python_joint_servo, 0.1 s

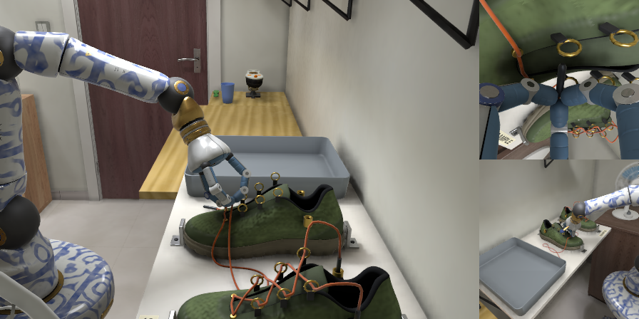R joints -6 0 20 112 -42 51 80, 512 73 1181, 54 -32 -78, 66 -42 63, 3, tips 0 -10 133, 9 6 133, -7 4 132. Torso joints 572. Base. Camera 642 -643 1567, -15 92 -37, 99 17 1
arm.servo_j([-0.103, 0.008, 0.346, 1.961, -0.732, 0.898, 1.397])
arm.gripper.move(0.003)
arm.move_thumb(0.000, -0.010, 0.133)
arm.move_index(0.009, 0.006, 0.133)
arm.move_middle(-0.007, 0.004, 0.132)
torso.move(0.572)
base.move(0.000, 0.000, 0.000)

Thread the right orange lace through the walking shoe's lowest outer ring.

arm.servo_j([-0.105, 0.028, 0.347, 1.950, -0.744, 0.895, 1.406])
arm.gripper.move(0.002)
arm.move_thumb(0.000, -0.009, 0.131)
arm.move_index(0.008, 0.004, 0.132)
